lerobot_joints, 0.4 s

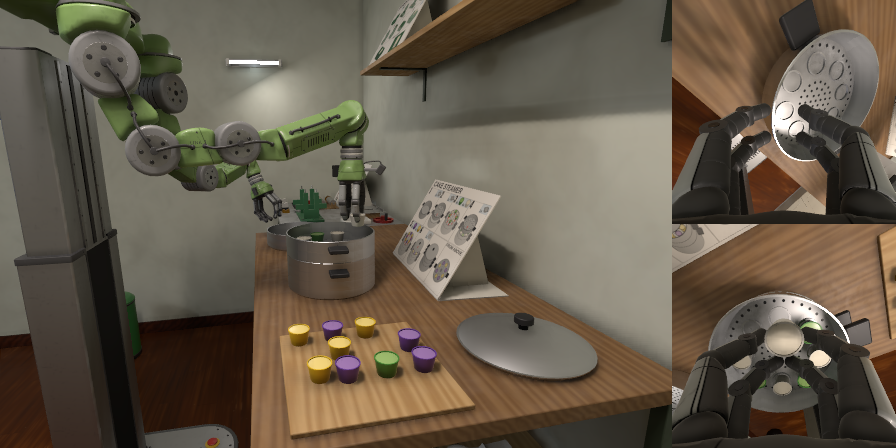R joints -17 22 60 26 128 137 -100, 596 -42 1045, 0 -1 -100, -42 -91 1, 34, tips 18 -25 146, 18 26 147, -18 8 147, -18 -8 147. L joints 60 -4 52 56 158 131 -133, 390 529 942, 35 -22 -91, 77 -48 41, 29, tips 18 23 146, 18 -23 146, -18 -23 146, -18 23 147. Torso joints 800. Base. Camera 365 -1035 1242, 18 96 -21, 98 -19 -2
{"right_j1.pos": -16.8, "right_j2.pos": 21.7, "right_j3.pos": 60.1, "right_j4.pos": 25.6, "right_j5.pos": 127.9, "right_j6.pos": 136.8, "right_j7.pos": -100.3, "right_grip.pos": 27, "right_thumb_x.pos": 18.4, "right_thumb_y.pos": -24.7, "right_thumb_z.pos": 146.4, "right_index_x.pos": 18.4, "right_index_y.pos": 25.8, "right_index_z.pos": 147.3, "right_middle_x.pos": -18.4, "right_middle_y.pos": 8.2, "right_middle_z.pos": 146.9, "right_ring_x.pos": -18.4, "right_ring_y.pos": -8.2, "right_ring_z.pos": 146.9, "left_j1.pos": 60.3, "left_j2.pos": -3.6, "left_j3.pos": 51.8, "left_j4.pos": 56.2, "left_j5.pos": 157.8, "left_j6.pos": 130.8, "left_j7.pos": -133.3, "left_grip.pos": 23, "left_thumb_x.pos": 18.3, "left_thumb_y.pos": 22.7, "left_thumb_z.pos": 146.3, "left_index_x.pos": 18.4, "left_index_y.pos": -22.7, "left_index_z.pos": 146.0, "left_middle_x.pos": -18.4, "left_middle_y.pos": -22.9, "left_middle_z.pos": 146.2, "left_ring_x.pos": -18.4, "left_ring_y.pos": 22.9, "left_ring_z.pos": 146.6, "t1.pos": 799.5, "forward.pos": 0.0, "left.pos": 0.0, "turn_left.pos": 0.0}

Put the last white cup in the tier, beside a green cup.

{"right_j1.pos": -17.2, "right_j2.pos": 22.2, "right_j3.pos": 57.9, "right_j4.pos": 26.7, "right_j5.pos": 129.6, "right_j6.pos": 135.2, "right_j7.pos": -98.6, "right_grip.pos": 16, "right_thumb_x.pos": 18.4, "right_thumb_y.pos": -17.5, "right_thumb_z.pos": 144.2, "right_index_x.pos": 18.4, "right_index_y.pos": 15.3, "right_index_z.pos": 145.3, "right_middle_x.pos": -18.4, "right_middle_y.pos": 8.0, "right_middle_z.pos": 146.8, "right_ring_x.pos": -18.4, "right_ring_y.pos": -8.0, "right_ring_z.pos": 146.8, "left_j1.pos": 60.3, "left_j2.pos": -3.6, "left_j3.pos": 51.8, "left_j4.pos": 56.1, "left_j5.pos": 157.8, "left_j6.pos": 130.8, "left_j7.pos": -133.4, "left_grip.pos": 23, "left_thumb_x.pos": 18.3, "left_thumb_y.pos": 22.6, "left_thumb_z.pos": 146.3, "left_index_x.pos": 18.4, "left_index_y.pos": -22.1, "left_index_z.pos": 146.0, "left_middle_x.pos": -18.4, "left_middle_y.pos": -23.2, "left_middle_z.pos": 146.2, "left_ring_x.pos": -18.4, "left_ring_y.pos": 23.1, "left_ring_z.pos": 145.9, "t1.pos": 799.6, "forward.pos": 0.1, "left.pos": -0.1, "turn_left.pos": 0.0}
